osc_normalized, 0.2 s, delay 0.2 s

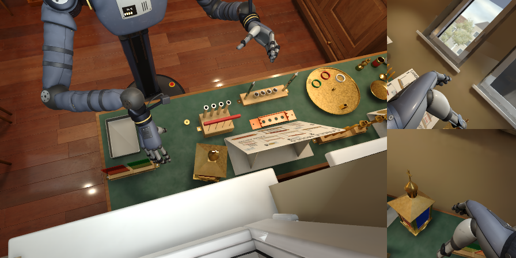R 616 -111 269, 15 33 -93, 94 -34 3, 96, tips 15 -12 123, 21 106 124, 4 106 125, -13 107 122, -28 104 102. L 502 295 462, 62 -79 0, -77 -60 -21, 96, tips 15 12 123, 21 -106 124, 4 -106 125, -13 -107 122, -28 -104 102. Camera 858 -156 1074, -29 19 -94, 45 89 4

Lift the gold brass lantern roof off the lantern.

[0.000, 0.000, 0.000, 0.000, 0.000, 0.000, -1.00, 0.000, 0.000, 0.000, 0.000, 0.000, 0.000, 0.000, 0.000, 0.000, 0.000, 0.000, 0.000, 0.000, 0.000, 0.000, 0.000, 0.000, 0.000, 0.000, 0.000, 0.000, -1.00, 0.000, 0.000, 0.000, 0.000, 0.000, 0.000, 0.000, 0.000, 0.000, 0.000, 0.000, 0.000, 0.000, 0.000, 0.000]
